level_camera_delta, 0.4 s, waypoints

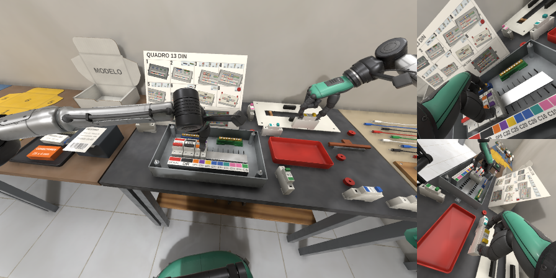R 369 293 409, 1 100 0, -98 1 19, 23, tips 15 20 124, 16 72 125, 6 43 65, -9 41 58, -21 41 53. L -8 345 324, 2 100 0, -10 1 -100, 29, tips 14 -17 124, 15 -75 125, 6 -45 63, -10 -42 56, -22 -41 51. Base. Head -9 38. Camera 426, 1 72 70, 100 -2 0

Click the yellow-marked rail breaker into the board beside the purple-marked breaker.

R386492472500555500486t502521495i502479495m500501498r499502498l500501498 L426466499500508500507t501505500i500494500m500501508r500502506l500502505 B500500500 E500500
